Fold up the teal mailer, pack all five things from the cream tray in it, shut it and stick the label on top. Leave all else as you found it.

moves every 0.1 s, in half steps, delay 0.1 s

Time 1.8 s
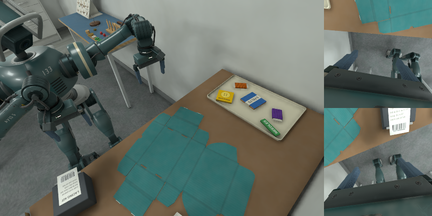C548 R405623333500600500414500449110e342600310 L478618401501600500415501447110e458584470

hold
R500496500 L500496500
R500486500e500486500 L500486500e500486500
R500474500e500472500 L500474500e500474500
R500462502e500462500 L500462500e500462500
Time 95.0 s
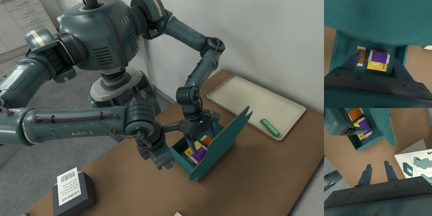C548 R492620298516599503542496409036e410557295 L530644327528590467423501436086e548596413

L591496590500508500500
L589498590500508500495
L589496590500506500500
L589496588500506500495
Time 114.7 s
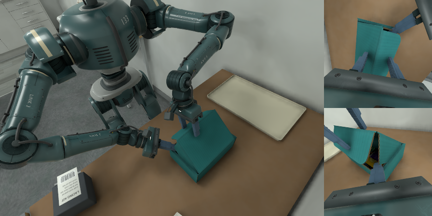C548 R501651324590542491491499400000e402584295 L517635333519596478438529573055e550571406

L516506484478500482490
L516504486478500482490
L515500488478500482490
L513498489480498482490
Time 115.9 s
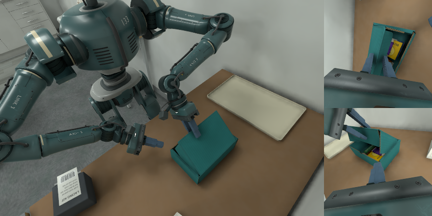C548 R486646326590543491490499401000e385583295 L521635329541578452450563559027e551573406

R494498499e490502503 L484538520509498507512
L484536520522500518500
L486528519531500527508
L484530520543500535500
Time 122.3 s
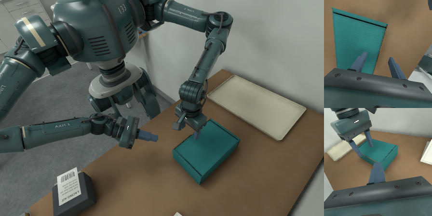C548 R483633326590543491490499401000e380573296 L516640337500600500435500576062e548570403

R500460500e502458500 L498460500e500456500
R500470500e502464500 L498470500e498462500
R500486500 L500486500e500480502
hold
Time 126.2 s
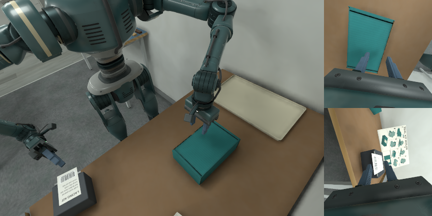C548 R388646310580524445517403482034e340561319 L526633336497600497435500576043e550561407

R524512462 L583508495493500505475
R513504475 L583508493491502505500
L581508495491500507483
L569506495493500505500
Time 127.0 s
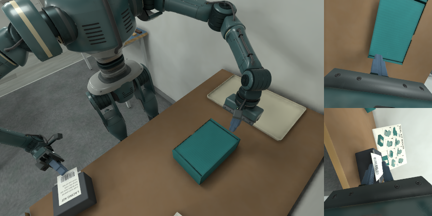C548 R393650303581516443510402485014e344568317 L555636334487599489436500577000e552564412

hold
hold
hold
hold
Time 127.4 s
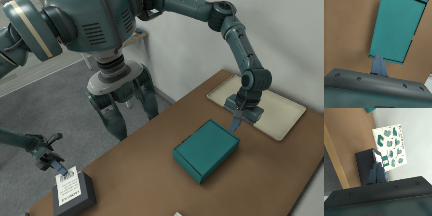C548 R393650303581516443509402485000e344568317 L555636334488599489436500576000e552565412

hold
hold
L500498500
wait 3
R497480506506500503500
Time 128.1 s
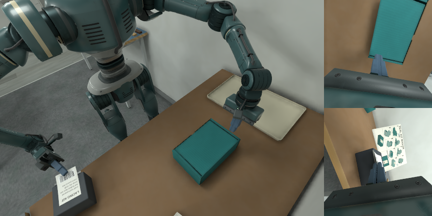C548 R393650303581516444509402485000e344568317 L555636334488599489436500576000e552564412

R493456511509500507500
R490440519
R493432523
R519434526498498498500
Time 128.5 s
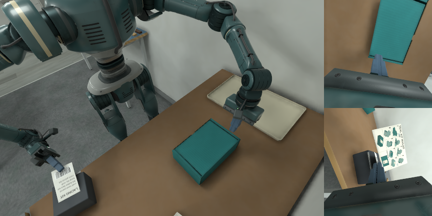C548 R392642305580521444512403481000e340558319 L555636334488599489436500576000e552564412

R551442530
R586464527498496498500
R610488524498494498500
R624500523498494498500
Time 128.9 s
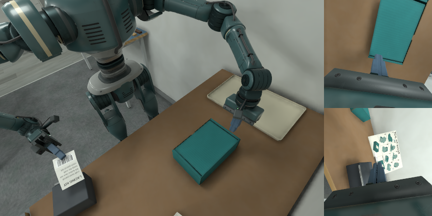C548 R402630311581520445512402482000e337551321 L555636334488599489436500576000e552564412

R626500521500494500500
R624500523500494500500
R622500523500494500500e553568471
R622502523500494500500
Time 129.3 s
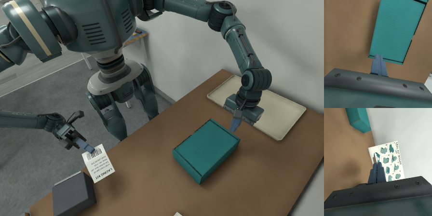C548 R429631315583519448512402483000e343563316 L555636334488599489436500576000e552564412

R624500521500494500500
R624500523
R622500523500496500500e588566481
R622500523500494500500e594558484
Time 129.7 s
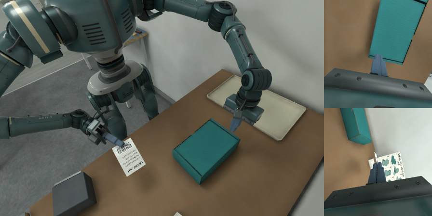C548 R456631320585519451512402484000e358579311 L555636334488599489436500576000e552564412

R624500521500494502500e598552490
R624500523502494502500e601548497
R622500523500494500500e604540503 Le502494500
R622500521500496500500e606532509
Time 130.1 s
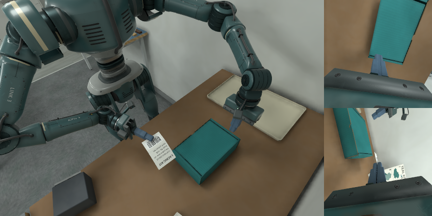C548 R483631324587519454513402484000e380591309 L555636334488599489436500576000e552565412

R622500521500496500500e605526515
R620500521500494500500e603520519
R613502520e596514522
R591500516502496500500e576506520
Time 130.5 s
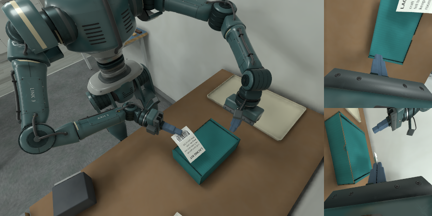C548 R509631328588519457513402485000e403597311 L555636334488599489436500576000e552564412

R561500513
R530502505500498500500
R508502501
hold
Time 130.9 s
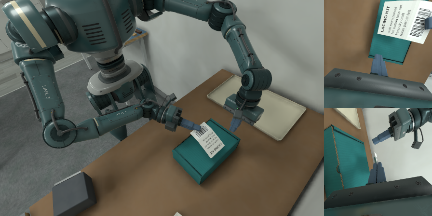C548 R524631331589519459514402485000e415598315 L555636334488599489436500576000e552564412

hold
hold
hold
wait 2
R496538504
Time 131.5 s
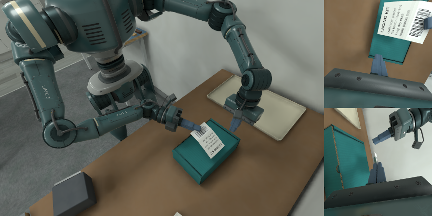C548 R524631331589519459514402485000e415598315 L555636334488599489436500576000e552564412

R491574509 L496502498
R486580515e501528530 L482510484500500498500
R486564515 L461520468502500496500
R491538511 L441530451507500493500
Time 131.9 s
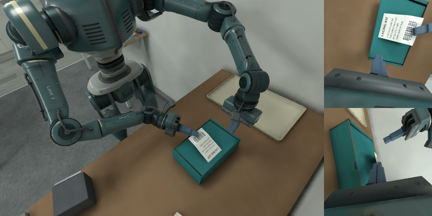C548 R522645333589519459514402485000e414603319 L553637331489599489436501576000e551564411

L429536444507500491500
L433542447507500493500
L446544456505500492500
L467544472
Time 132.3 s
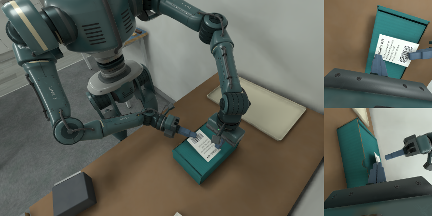C548 R521648334589519459514402485000e415605322 L539645320494600495436500576000e541568397

L487538489500500498500
L500524498
hold
L502508500
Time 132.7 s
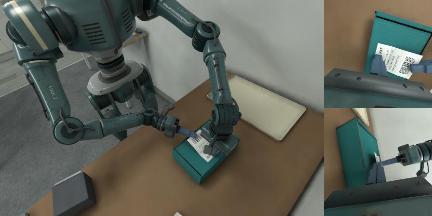C548 R521648334589519459514402485000e415604322 L536651318496600495436501576000e534572392

hold
R500500502500500500514
R500500502500500500509
hold
hold
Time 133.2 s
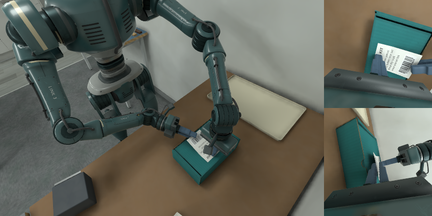C548 R521648334589519459514402485008e415604322 L536651318496600495436501576000e534572392

R496500502
R472496513500498500500
R446490520498496500515
R419480489494490499500e430476456
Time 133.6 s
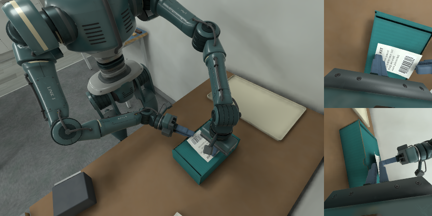C548 R517647336590519460514402485008e413605321 L536651318496600495436501576000e534572392

R403474447492486499524e404450434 L502504500500500500514
R396468423490484499500e390432434 L500484504500500500512e515482506
R397470425490484499511e391428448 L493462511500500500524
R418474441492488497500e411438466 L472460535500500502500
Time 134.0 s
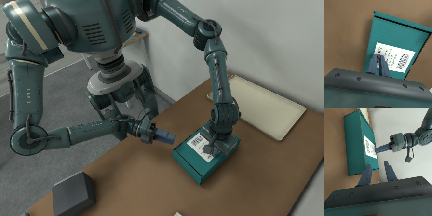C548 R496641326593516468515401493039e394596310 L536649318496600495436501576012e535571392

R442482460494490497500e440456482 L452480557500500502516
R470490477 L456508554
L472530533
L486542517
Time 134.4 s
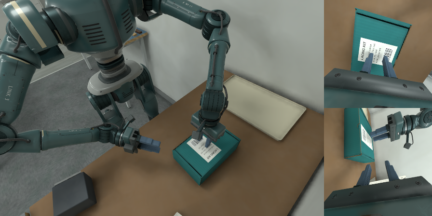C548 R485638318595514473514401497040e380586305 L528646328496600495435502576028e544567400

L495538506
L500522502
L500512500
hold
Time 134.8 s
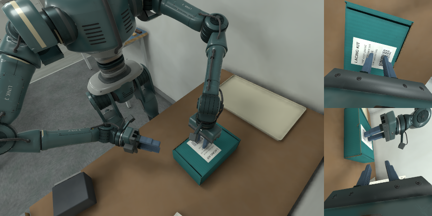C548 R485638319595514473514401497040e380586305 L527651329496600495435502576027e543571401

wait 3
R502500498
hold
hold
R502502498
hold
R502500498500500500510 L500508500502500502504
L500484500
R500500498500500500515 L504458504500502502513
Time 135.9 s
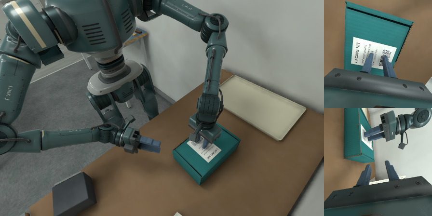C548 R485638318595514473514401497045e380586305 L527651329496600495435501576030e543571401

R500500500 L520434524
L537428550498500504514e549458566
L553436570495498508500e555458588
L560450581495500510514e550466600
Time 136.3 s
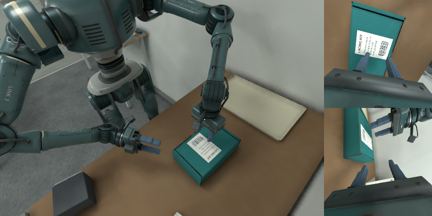C548 R485638318595514473514401497060e380586305 L531640335495600494436501577051e550564408

L560458581495500508500
L556462574495500508507
L544470561497500506500
L532480542498500504500
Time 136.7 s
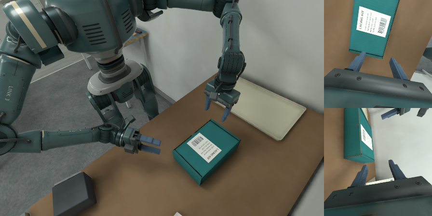C548 R486638318595514473514401497060e380586305 L543630351489599490435501576070e559558430

L516490520
hold
hold
hold
L500500500
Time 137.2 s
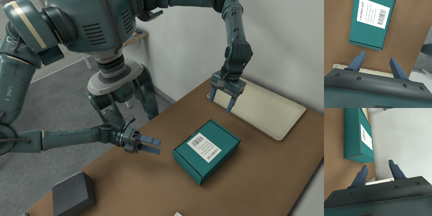C548 R486638318595514473514401497060e380586305 L547627357487599489436501576070e560557437

hold
R498500502
hold
hold
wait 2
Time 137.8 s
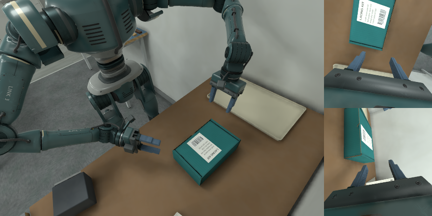C548 R485638318595514473514401497060e380586305 L548627357487599489435501576070e560557437

hold
hold
hold
hold
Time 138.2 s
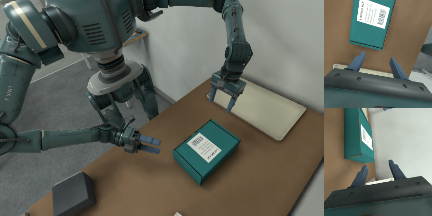C548 R485638318595514473514401497060e379586305 L548627357487599489435501576070e560557437

hold
hold
hold
hold
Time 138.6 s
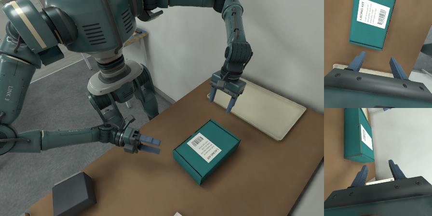C548 R485638318595514473514401497060e379586305 L548627357487599489435501576070e560557437

done
